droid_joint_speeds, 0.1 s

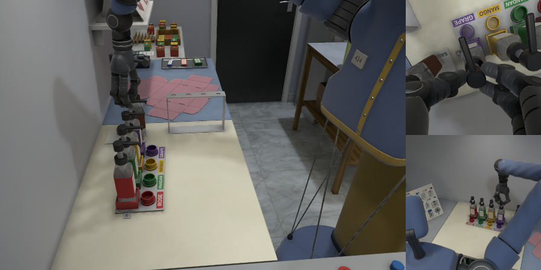R joints 122 35 -128 94 -68 24 87, 841 -283 234, 2 1 -100, 53 85 2, 16, tips 0 -19 176, 15 20 178, -15 19 178. Torso joints 688. Base. Camera 848 684 710, -22 -80 -55, -96 26 0

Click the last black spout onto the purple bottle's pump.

[0.02, 0.00, 0.01, 0.00, -0.02, 0.01, -0.01, 0.87, 0.000, -0.020, 0.005, 0.000, 0.025, 0.002, 0.000, 0.024, 0.003, 0.001, 0.000, 0.000, 0.00]
